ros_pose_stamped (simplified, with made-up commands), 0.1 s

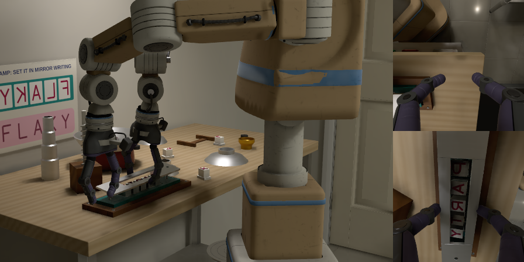R 364 -64 841, 12 -9 -99, -78 61 -15, 54, tips 0 -35 146, 0 36 146. L 442 173 867, 0 0 -100, 58 81 0, 41, tips 0 29 146, 0 -28 146. Base. Camera 310 1441 1280, -6 -98 -21, -100 6 1
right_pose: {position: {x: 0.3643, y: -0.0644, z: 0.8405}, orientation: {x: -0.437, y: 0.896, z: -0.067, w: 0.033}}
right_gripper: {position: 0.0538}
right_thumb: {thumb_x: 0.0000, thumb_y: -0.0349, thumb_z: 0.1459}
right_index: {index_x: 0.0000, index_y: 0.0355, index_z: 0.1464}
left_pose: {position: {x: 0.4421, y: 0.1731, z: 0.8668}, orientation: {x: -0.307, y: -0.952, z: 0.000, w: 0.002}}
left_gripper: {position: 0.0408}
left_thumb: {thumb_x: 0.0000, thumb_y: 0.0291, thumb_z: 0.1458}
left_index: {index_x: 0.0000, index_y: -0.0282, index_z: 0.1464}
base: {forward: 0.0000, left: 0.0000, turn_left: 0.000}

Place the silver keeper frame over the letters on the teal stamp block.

right_pose: {position: {x: 0.3638, y: -0.0662, z: 0.8402}, orientation: {x: -0.437, y: 0.896, z: -0.067, w: 0.033}}
right_gripper: {position: 0.0394}
right_thumb: {thumb_x: 0.0000, thumb_y: -0.0161, thumb_z: 0.1418}
right_index: {index_x: 0.0000, index_y: 0.0072, index_z: 0.1393}
left_pose: {position: {x: 0.4420, y: 0.1733, z: 0.8668}, orientation: {x: -0.307, y: -0.952, z: 0.000, w: 0.002}}
left_gripper: {position: 0.0409}
left_thumb: {thumb_x: 0.0000, thumb_y: 0.0290, thumb_z: 0.1462}
left_index: {index_x: 0.0000, index_y: -0.0285, index_z: 0.1467}
base: {forward: 0.0001, left: 0.0000, turn_left: 0.000}
